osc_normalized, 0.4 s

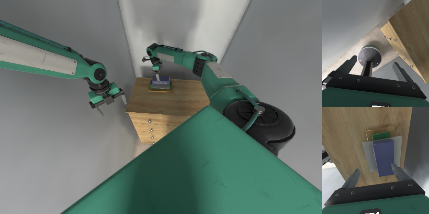R 711 -476 177, -10 -13 -99, 77 -64 1, 96. L 499 -47 317, 0 0 -100, 0 -100 0, 110. Camera 116 -47 744, 47 -35 -81, -60 -80 0

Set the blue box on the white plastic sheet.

[-0.103, 0.137, 0.096, 0.000, 0.000, 0.000, -0.74, -0.002, 0.000, 0.001, 0.000, 0.000, 0.000, -1.00]
